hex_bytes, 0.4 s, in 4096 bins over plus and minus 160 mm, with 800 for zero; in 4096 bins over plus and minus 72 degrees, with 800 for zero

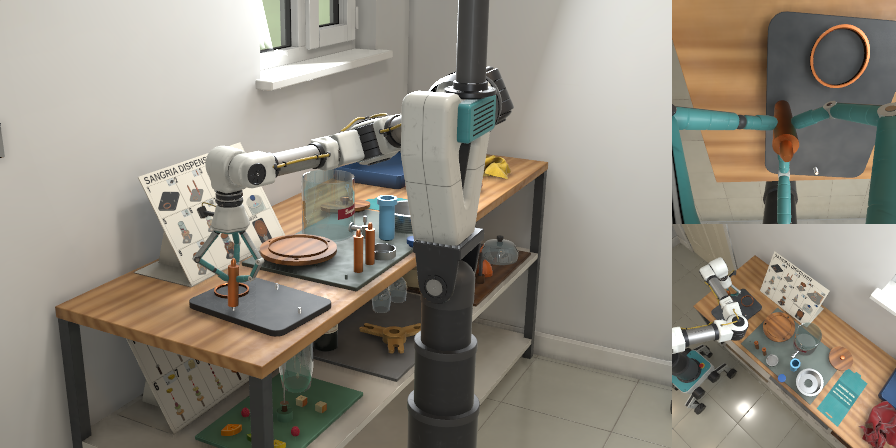R -237 777 1827, 0 100 0, 89 0 46, 19, tips 0 -15 165, 14 8 166, -15 9 166. Base. Camera 846, 0 32 95, 100 1 0

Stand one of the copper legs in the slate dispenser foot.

7FA7F9868800800800FA1800800800800800800800800800800800800
